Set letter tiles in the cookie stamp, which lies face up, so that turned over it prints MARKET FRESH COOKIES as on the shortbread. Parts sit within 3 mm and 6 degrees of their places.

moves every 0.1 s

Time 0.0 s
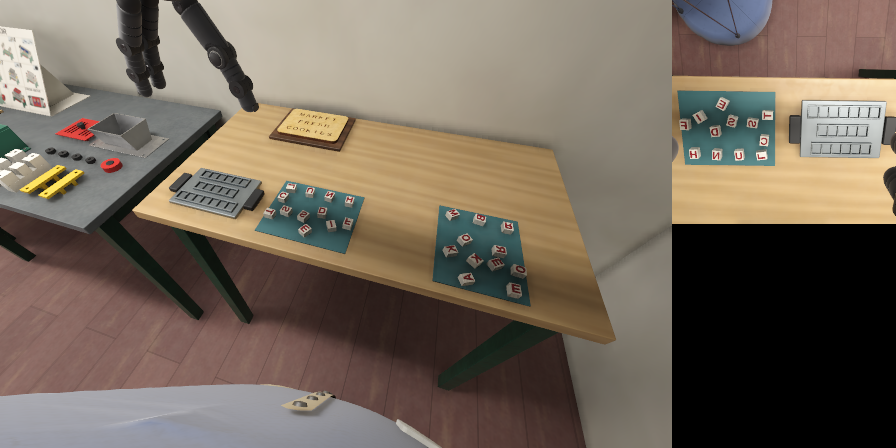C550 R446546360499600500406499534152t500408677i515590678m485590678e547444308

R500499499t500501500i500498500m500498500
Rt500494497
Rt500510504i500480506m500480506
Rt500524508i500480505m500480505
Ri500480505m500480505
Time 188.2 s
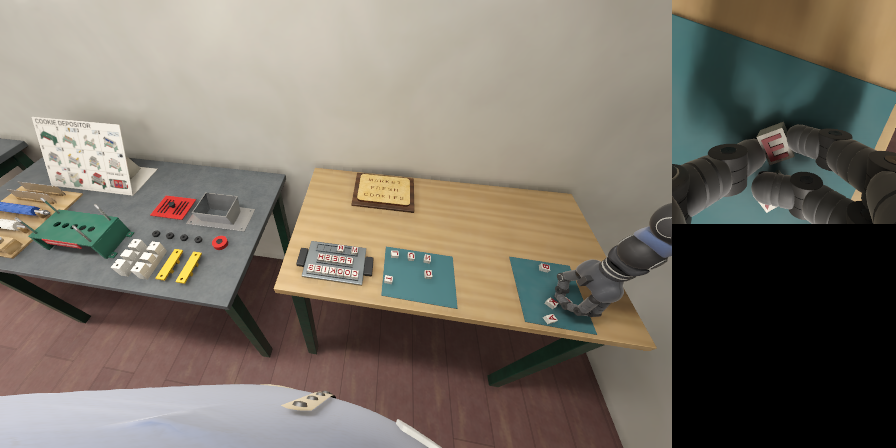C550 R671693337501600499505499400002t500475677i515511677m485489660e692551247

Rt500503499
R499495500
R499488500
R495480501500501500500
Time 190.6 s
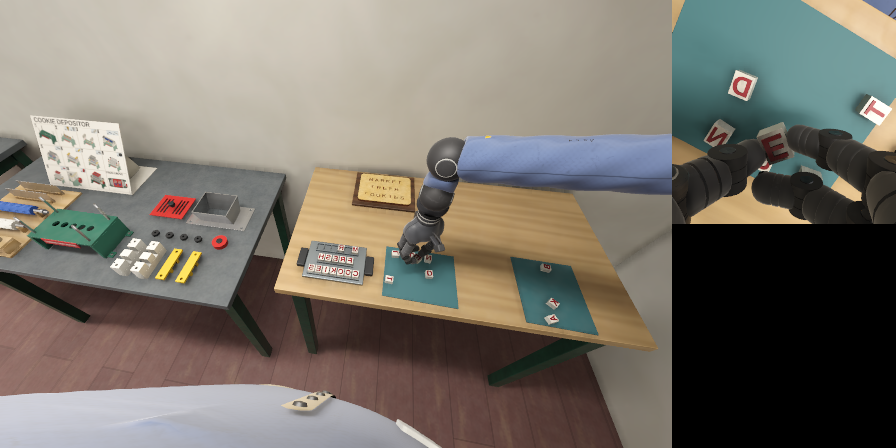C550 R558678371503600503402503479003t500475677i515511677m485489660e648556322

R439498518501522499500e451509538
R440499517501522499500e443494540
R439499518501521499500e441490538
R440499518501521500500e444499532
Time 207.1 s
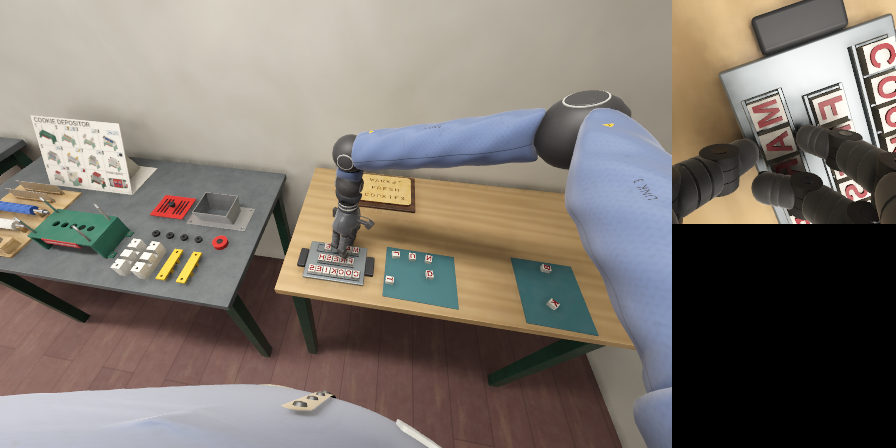C550 R509690386498599490447491416012t500469677i515518678m485489660e598560350

R500483499
R505477498500499500500
R512477495500498500500
R525478491500496500500
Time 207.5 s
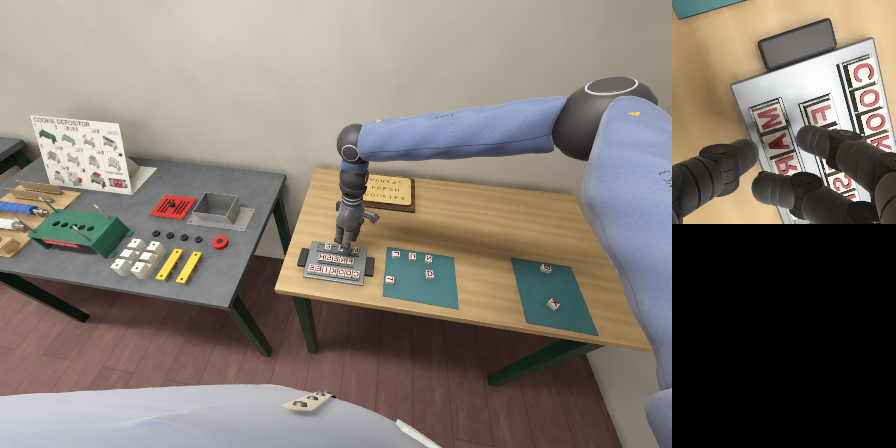C550 R512681385498600491448491415012t500470677i515519678m485489660e602555349

R537482487500494500500
R549489483501491500500e543482482
R557494480501490500500
R561497479500489500500
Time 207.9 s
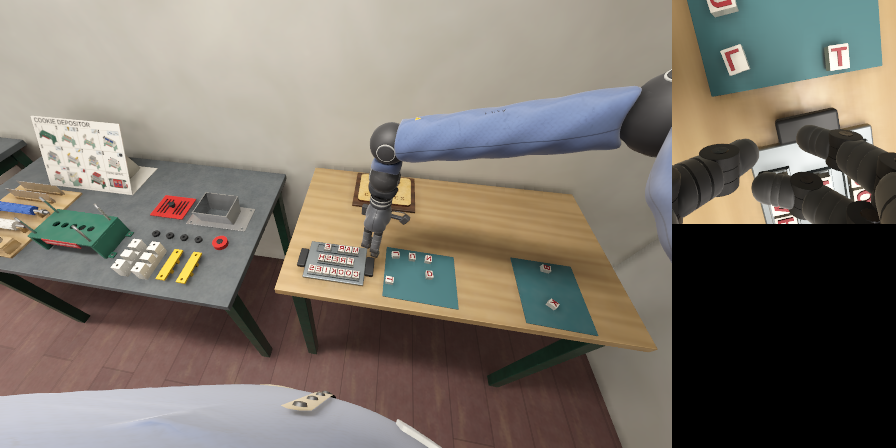C550 R534677378499600492460492409012t500470677i515519678m485489660e619548342

R561498478500489499500
R560498479501490499500
R560499479501490500500e547491466
R561500479500489500500e546490464
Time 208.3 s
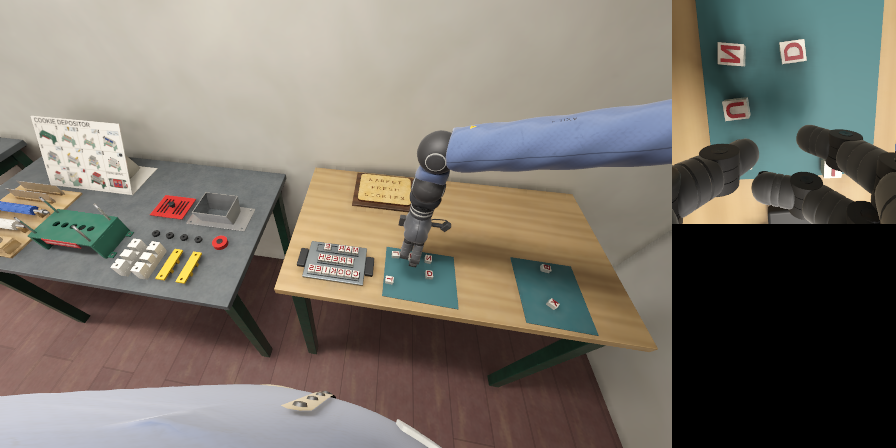C550 R559677369500600494474494404012t500470677i515519678m485489660e640543329

R561498479500489500500e544490462
R561498478500490500500e542493460
R561499478501490500500e541494457
R560499479501489500500e540494455
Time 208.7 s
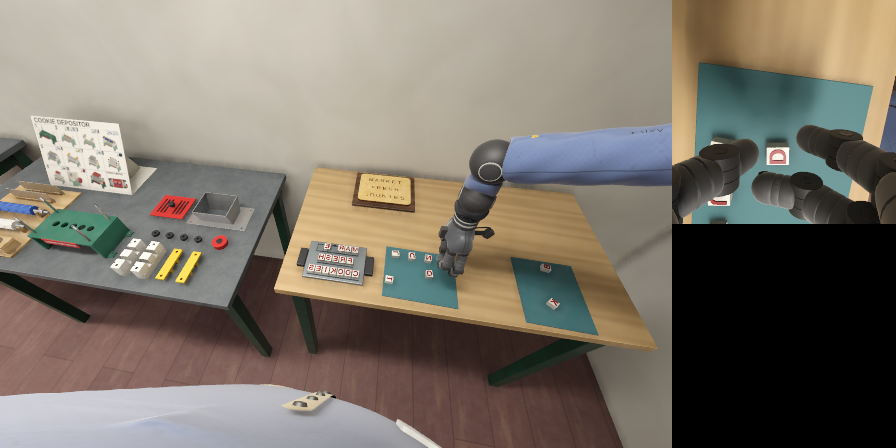C550 R585677361501600495489495401012t500470677i515519678m485489660e658539312

R560499479501489500500e537494454
R560498479501490500500e535495452
R561499479501490500500e534497449
R561498479501490500500e530497450
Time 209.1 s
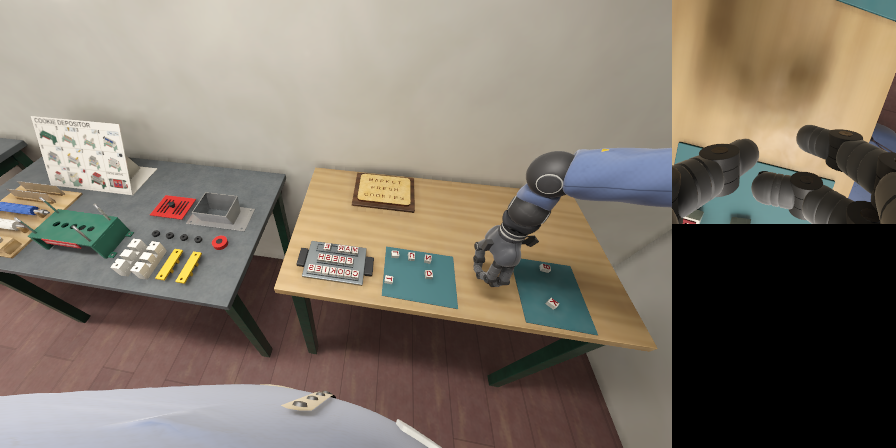C550 R611677352501600497505497400012t500470677i515519678m485489660e673537291

R561498479501489500500e527498450
R561498479501489500500e525499449
R560499479501490500500e523500448
R560502479501490500500e523514445
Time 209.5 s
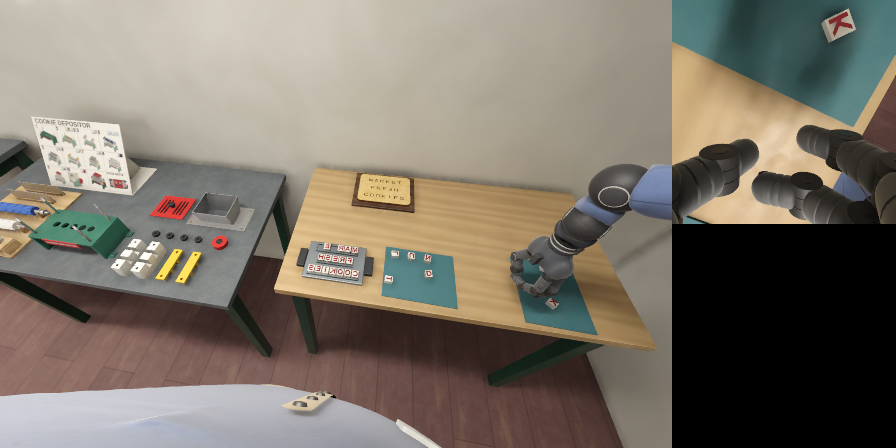C550 R637677344500600498520498402012t500470677i515519678m485489660e684535269

R558506480501490500500e522532443
R552510482501491500500e516531453
R542513486501493499500
R527513491500495499500
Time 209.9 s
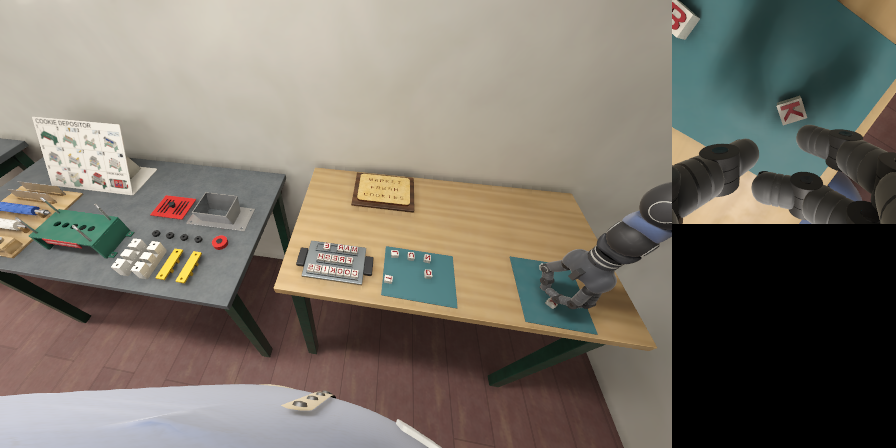C549 R657682338500600499531499405012t500470677i515519678m485489660e691545250

R515513494500497499500
R506507497
hold
hold
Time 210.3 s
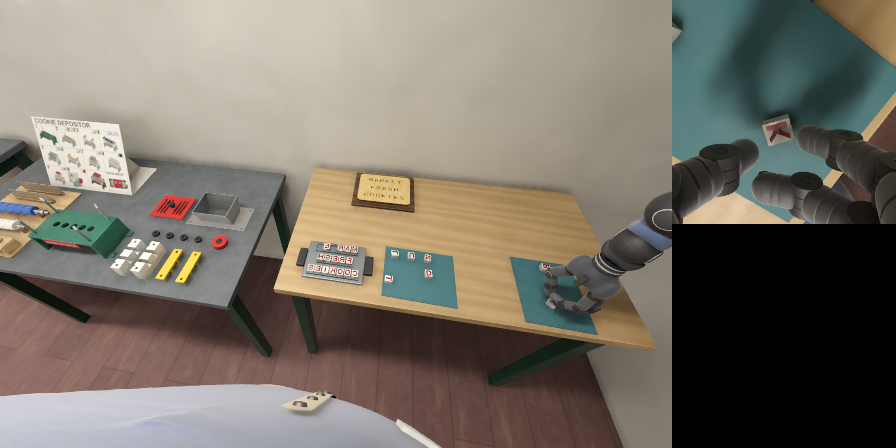C550 R660685336501600499533499406012t500470677i515519678m485489660e692546248

hold
hold
hold
R498498501
R497498501
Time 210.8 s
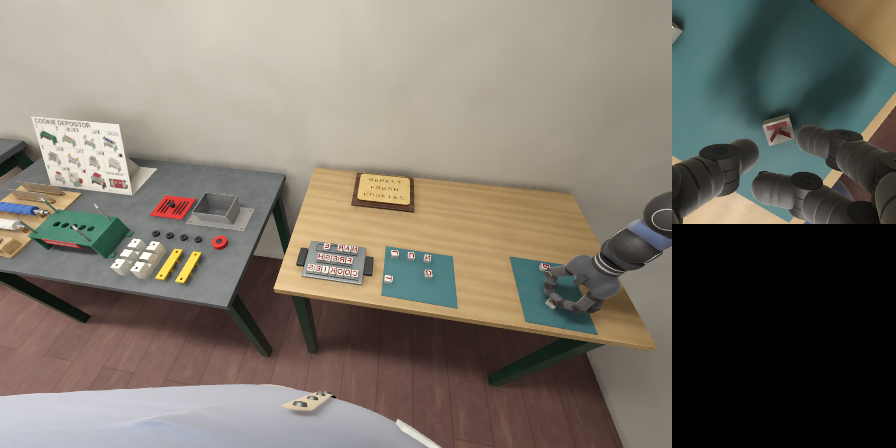C550 R660685337501600499533499406012t500470677i515519678m485489660e691546248

hold
hold
hold
R500505498
R501511498
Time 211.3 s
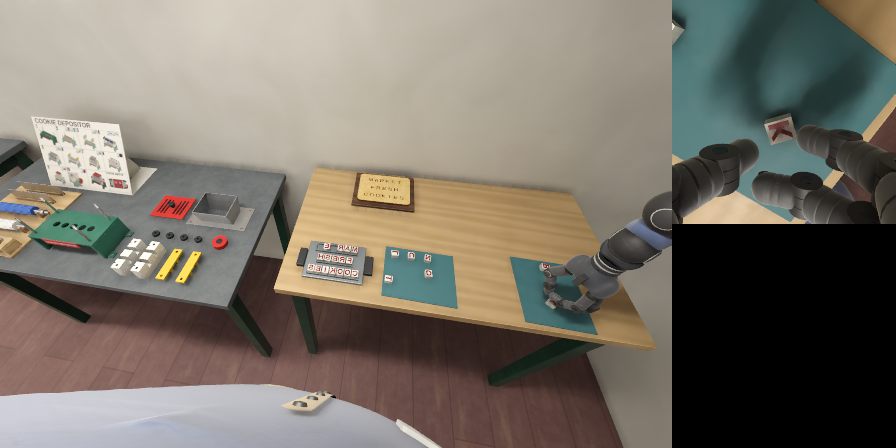C550 R660686337501600499533499406012t500470677i515519678m485489660e691547248

R501514498
R500512499
R499508500
R498505500
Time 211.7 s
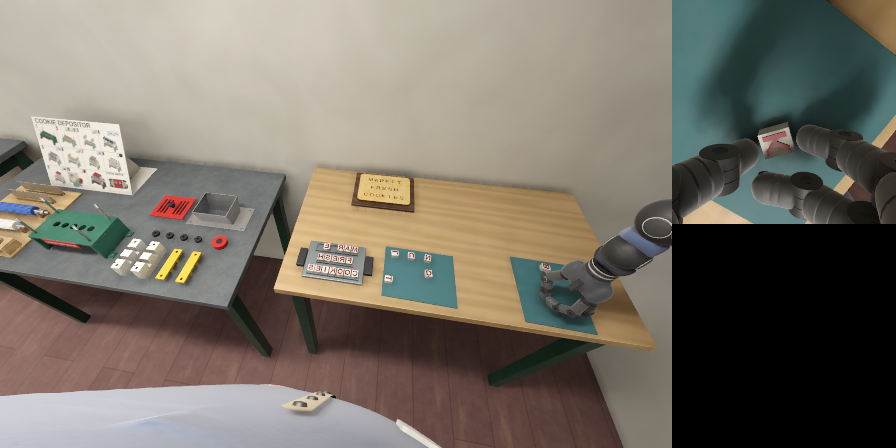C550 R661691336501600499533499406012t500470677i515519678m485489660e691550250

hold
R499500499
hold
hold
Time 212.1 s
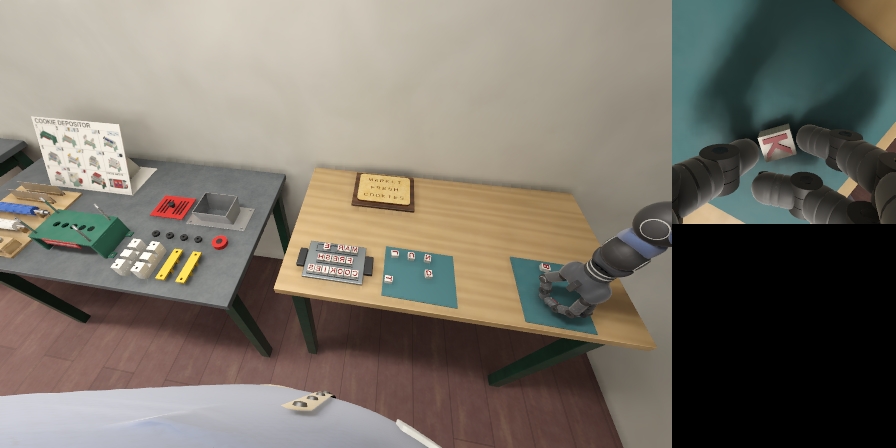C550 R661692336501600499533499406012t500470677i515519678m485489660e691550250

Rt500501499
hold
R499498499
hold
R499498499t500499501
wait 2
Rt500503500i500497500
Rt500504500
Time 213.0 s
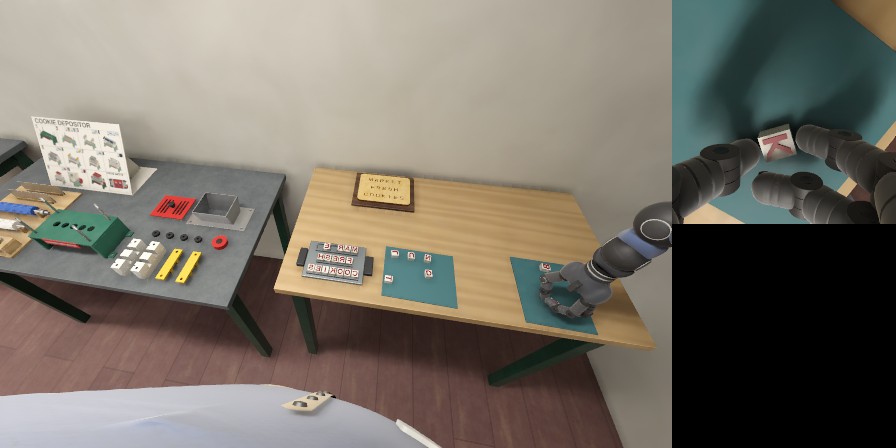C550 R661692336501600499533499406010t500471677i515517678m485489660e691550250

Ri500497500
Rt500503500i500496499
Ri500496499
Rt500504499i500496498
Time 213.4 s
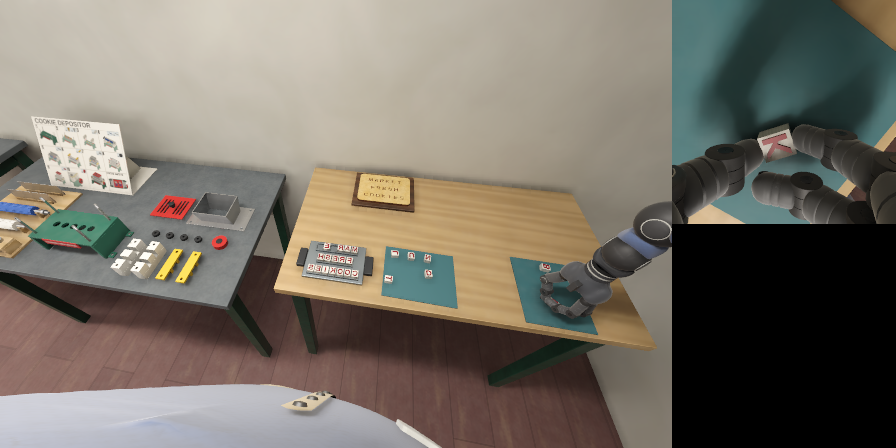C550 R661692336501600499533499406006t500473677i515515678m485489660e691550250

Ri500496498
hold
hold
R499491499
R498483499
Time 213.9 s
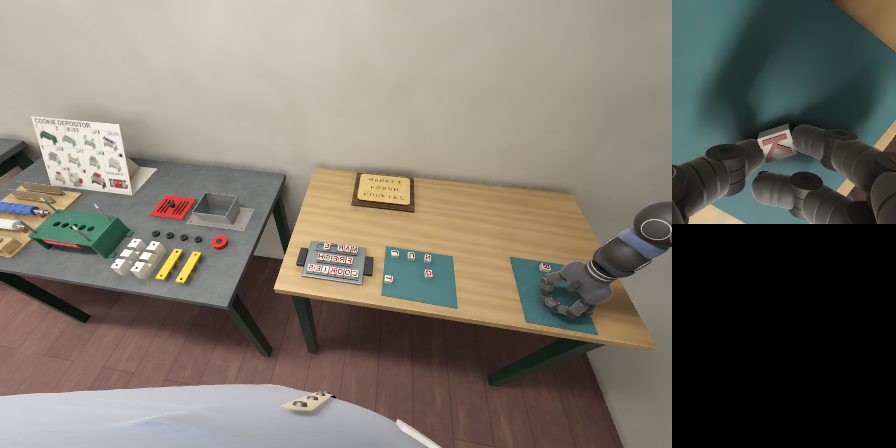C550 R661691336501600499533499406005t500474677i515515677m485489660e691550249

R492476501e500489499
R484474504500502500500
R473474509499504500500
R462480512499506500500
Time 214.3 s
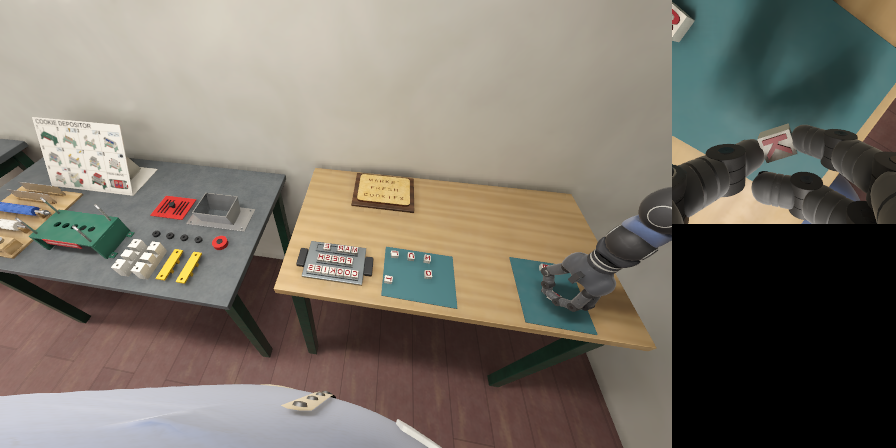C549 R655682338501600500530499405005t500474677i515515677m485489660e691546251

R449487516499507499500e491497534
R441493518499509499500e486499545
R437496519499510500500e483500549
R437498519499510500500
